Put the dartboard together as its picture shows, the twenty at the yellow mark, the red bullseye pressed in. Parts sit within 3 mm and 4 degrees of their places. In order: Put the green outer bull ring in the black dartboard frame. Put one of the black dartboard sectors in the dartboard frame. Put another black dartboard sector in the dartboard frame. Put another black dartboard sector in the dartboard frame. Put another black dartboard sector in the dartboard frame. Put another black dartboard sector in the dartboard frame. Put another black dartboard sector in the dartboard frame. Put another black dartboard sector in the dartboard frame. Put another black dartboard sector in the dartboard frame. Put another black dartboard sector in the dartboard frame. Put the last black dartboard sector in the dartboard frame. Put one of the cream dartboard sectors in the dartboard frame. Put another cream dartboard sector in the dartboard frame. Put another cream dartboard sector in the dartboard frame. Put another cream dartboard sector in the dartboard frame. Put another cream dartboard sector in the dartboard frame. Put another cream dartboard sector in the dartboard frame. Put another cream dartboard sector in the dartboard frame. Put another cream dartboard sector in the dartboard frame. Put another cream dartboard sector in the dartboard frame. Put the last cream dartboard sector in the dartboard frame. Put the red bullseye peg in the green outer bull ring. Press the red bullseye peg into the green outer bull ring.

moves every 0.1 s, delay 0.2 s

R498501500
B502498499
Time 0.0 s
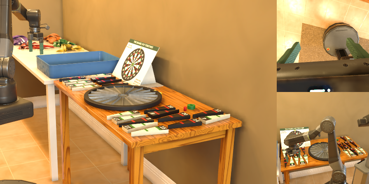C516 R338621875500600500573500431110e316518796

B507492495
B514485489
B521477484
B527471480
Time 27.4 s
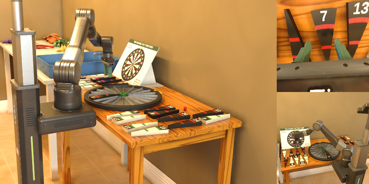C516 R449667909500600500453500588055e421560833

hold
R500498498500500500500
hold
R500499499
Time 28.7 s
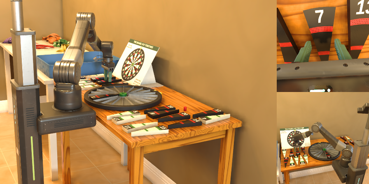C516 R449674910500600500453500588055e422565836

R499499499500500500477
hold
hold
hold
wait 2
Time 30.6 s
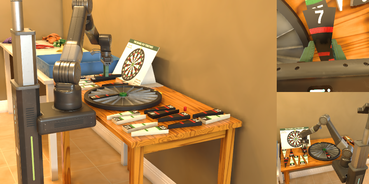C516 R448658880500600501473499596039e420539814

R497499446500511500500
R497499446499511500500
R498499446499511500500
R498500447500511500500
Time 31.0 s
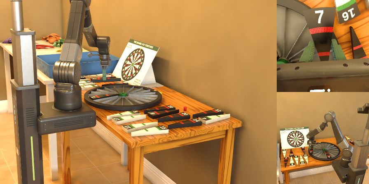C516 R447658856500600501491499600039e419530801

R498504450500511500500
R498510456499510500500
R498516470499506500500
R499518485500503500500
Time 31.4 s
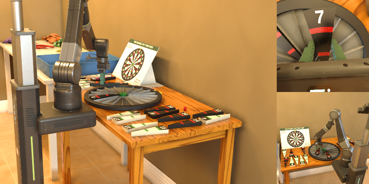C516 R446659833500600501509499600039e418523789

R500511494
hold
R500499499
hold
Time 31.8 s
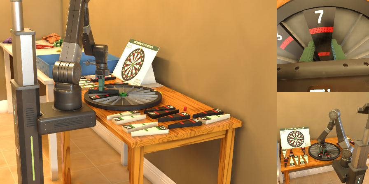C516 R445666824500600500515500599039e420524791

R500500499
R500503499
R501506499
R501507500
R500507500
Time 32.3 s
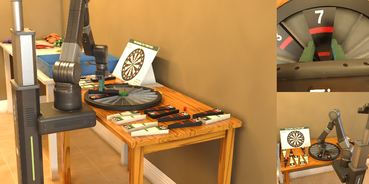C516 R445666824500600500515500599039e420525792

R500506499
R500504499
R500502499
R500501499500500500515
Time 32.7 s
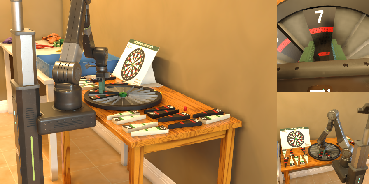C516 R446670824501600500515500599039e421527795

hold
hold
hold
hold
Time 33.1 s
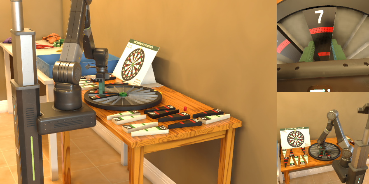C516 R446671824500600500515500599039e421527796

hold
hold
hold
R499491500
R498482503
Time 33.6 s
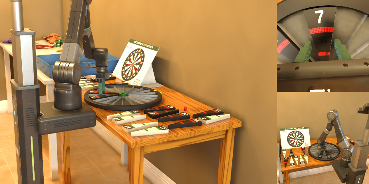C516 R446671824500600500515500599054e421527796

R492481514500497500500
R485485527500495501500
R479491536500494501500
R476495542500493500500
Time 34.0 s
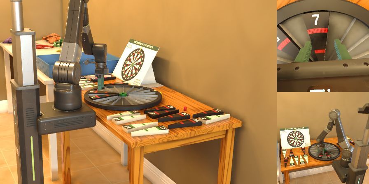C516 R443664829500600500512500599054e419525791

R475498545500493500500
R475499545500492500500
R475500544501492500500
R475500544501493501500
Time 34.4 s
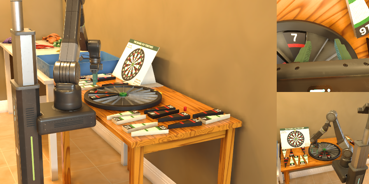C516 R432662848500600499502501600054e413527797

R475499545500493501500
R475499545500492500500
R475499545501492500500
R475499544501493501500
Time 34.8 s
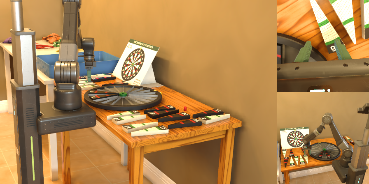C516 R421662868500600499490501599054e407533807

R475500544501493501500
R475500545501492500500
R475499545501492500500
R475499544500493500500
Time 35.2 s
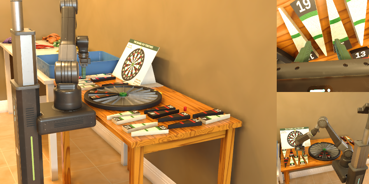C516 R410662889500600500478500598054e401542818

R476500544500493500500
R476501545501492500500
R476503543501493501500
R478506538501494501500
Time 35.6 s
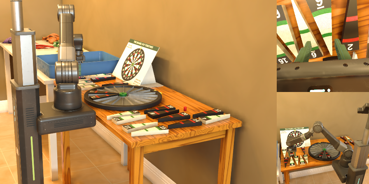C516 R398662909501600499467501594054e395554828

R485512527501495500500
R492515515501497500500
R496509506
R499502501
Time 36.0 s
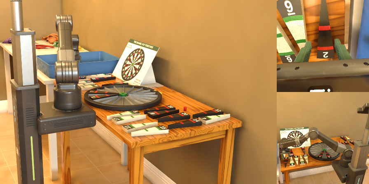C516 R390667924500600500459500591054e390569838

hold
hold
R501504498500502500500
R501509498500504500500
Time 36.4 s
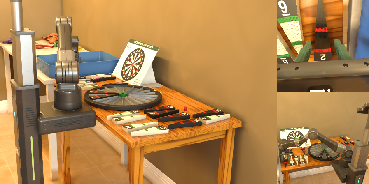C516 R390668925500600500458500591054e390572840

R501511498500503500500
R501510499500502500500
R500508499
R500505499
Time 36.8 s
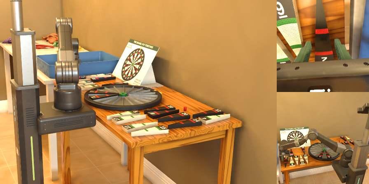C516 R390672925500600500462500593054e390574840

hold
hold
R500499499500500500477
hold
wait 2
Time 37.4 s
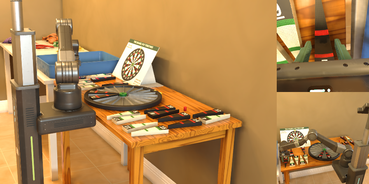C516 R390674925500600500463500593054e389575841

hold
hold
R500498499500500500490
R500490499
R501480498
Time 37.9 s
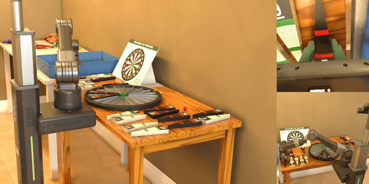C516 R390674925500600500463500593040e389575841

R504470493501503500500
R507466486500507500500
R513472475500512500500
R518483466500516500500
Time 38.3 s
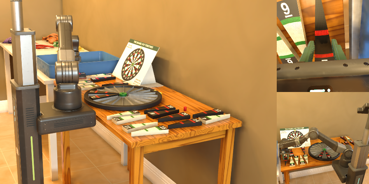C516 R391665923500600500466500594040e390570838

R520490463500518500500
R520495463499519500500
R519498463499519500500
R519499463500519500500
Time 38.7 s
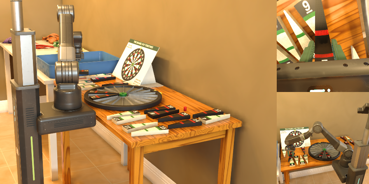C516 R399658908500600500490499600040e394555829

R520499462500519500500
R520499462499519500500
R520499463499518500500
R520499463500518499500
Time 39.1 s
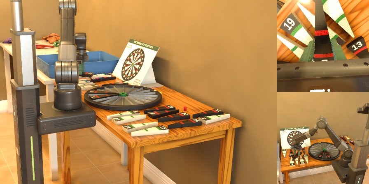C516 R407658892500600500520500598040e399544820

R519499463500519499500
R519498463500519500500
R520499463500518500500
R520499463499518500500
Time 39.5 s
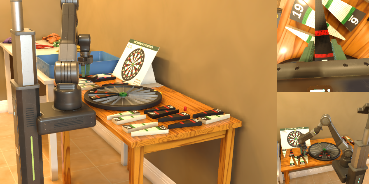C516 R416658876500600500548500588040e403536811

R519499463499519500500
R519499463500519500500
R520499462500518500500
R520499463500518500500
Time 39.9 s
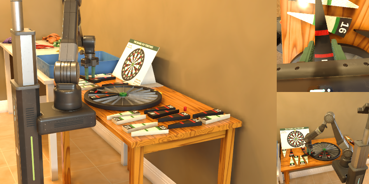C516 R424658862500600500568500573040e408530802

R520499463500519500500
R519499463499519500500
R519499463499519500500
R520500463500518499500
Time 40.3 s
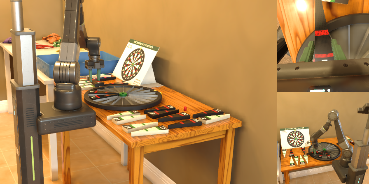C516 R434658843499600501588500547040e412525794

R520500462500518499500
R520499463500519500500
R520499463499519500500
R520499463499519500500
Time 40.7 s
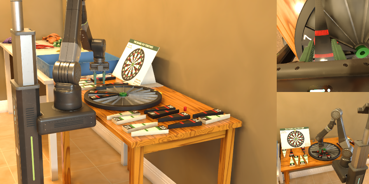C516 R443658827500600501598500520040e416522786

R519499463500519500500
R519500463500518499500
R520500463499518499500
R520501463499519500500
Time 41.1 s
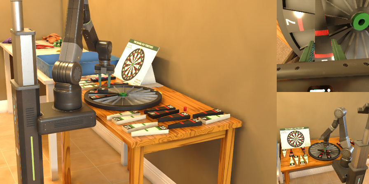C516 R452658811499600501600501490040e420519778

R519505464500518500500
R517509467500516499500
R512515477499512499500
R507518488499506500500
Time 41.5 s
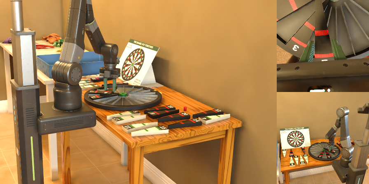C516 R460660795500600501593501463040e425518772

R503512495
R500504499
R499500500
hold
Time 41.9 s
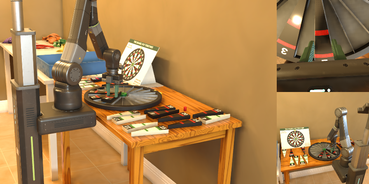C516 R463666790500600500590500455040e432521776

hold
R500503500
R499506499500501500500
R499507499
R500507500
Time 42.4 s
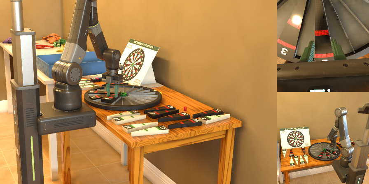C516 R463666790500600500590500456040e433521777

R500506500
R500504500
hold
R500501499500500500514
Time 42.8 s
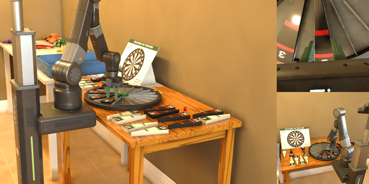C516 R463670790500600500589500455040e435523781

hold
hold
hold
hold
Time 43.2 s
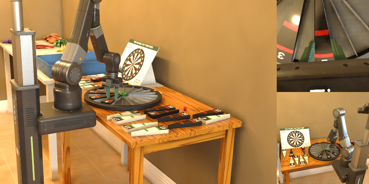C516 R463670790500600500589500455040e436524782

hold
hold
hold
R500491499
R503483497
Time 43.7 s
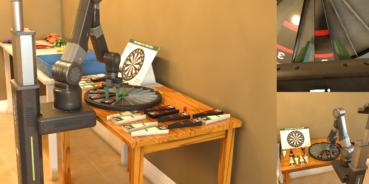C516 R463670790500600500589500455054e436524782

R514482490501504500500
R526485483500507500500
R536490477500509500500
R543495473500511499500
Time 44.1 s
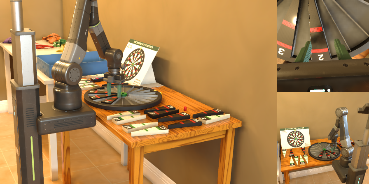C516 R467664787500600501587501451054e433521775

R545499471499512499500
R545500471499512500500
R545500472500512500500
R544500471499511499500
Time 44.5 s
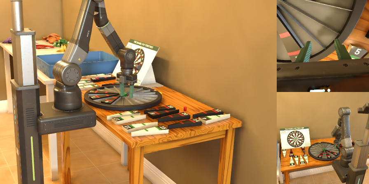C516 R486662775500600500578500437054e442521768

R544500471499511499500
R545500471499512500500
R545501471499512500500
R544501472500512499500
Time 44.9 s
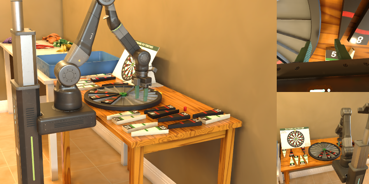C516 R506662763500600501566501425054e454525763

R541503474500511499500
R537507476499510499500
R527512482499507500500
R515515490500504500500
